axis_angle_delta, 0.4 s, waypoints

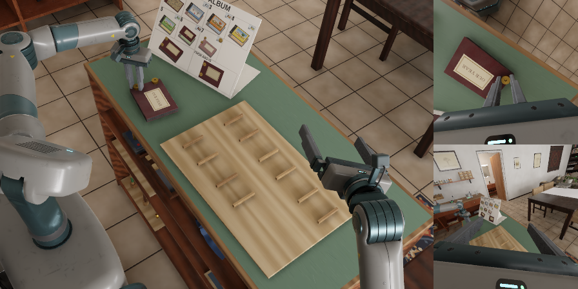R 643 -139 409, 52 80 -29, 76 -59 -28, 128. L 551 613 36, 0 0 -100, -60 80 0, 24. Camera 43 -453 1159, 40 47 -78, 79 -62 3

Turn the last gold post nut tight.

right position: 0.1 0.1 0.0
left position: 0.0 0.0 -0.1; rotation: -0.05 0.13 -0.99 0.5; gripper: 3.8
